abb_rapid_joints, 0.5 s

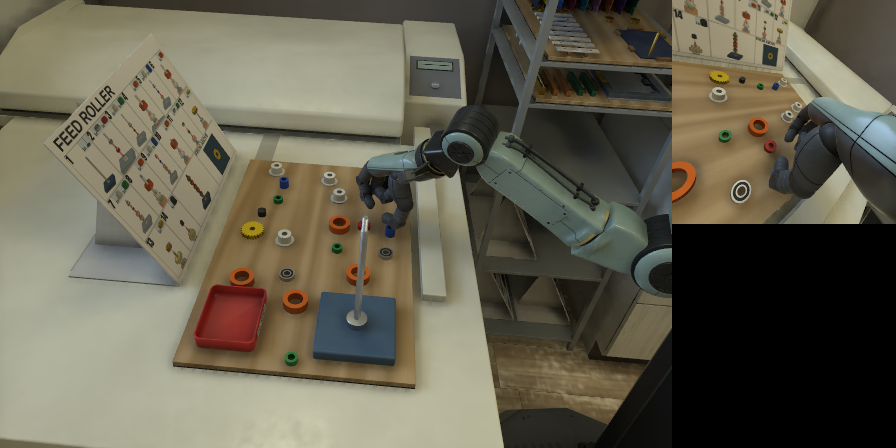R joints 25 1 117 -17 -82 35, 514 -241 44, 12 3 -99, 50 -87 4, 16, tips 22 32 129, 23 81 130, 8 53 89, -14 48 80. Torso joints 731. Base. Camera 660 532 663, -7 -77 -64, -100 6 3
MoveAbsJ [24.6,0.5,117.4,-16.9,-81.8,34.8], vmax, fine, tool0;
g_MoveTo 16.1;
Set_thumb [22.3,31.7,128.6];
Set_index [23.0,81.3,130.2];
Set_middle [8.0,52.6,89.3];
Set_ring [-13.5,47.9,79.6];
Set_torso [730.8];
Set_base [0.0,0.0,0.0];

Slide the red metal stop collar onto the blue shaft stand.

MoveAbsJ [23.8,2.6,111.0,-17.6,-77.9,36.8], vmax, fine, tool0;
Set_thumb [22.3,31.5,128.7];
Set_index [23.0,81.5,130.3];
Set_middle [8.0,52.5,89.1];
Set_ring [-13.5,47.9,79.7];
Set_base [0.1,0.0,0.0];
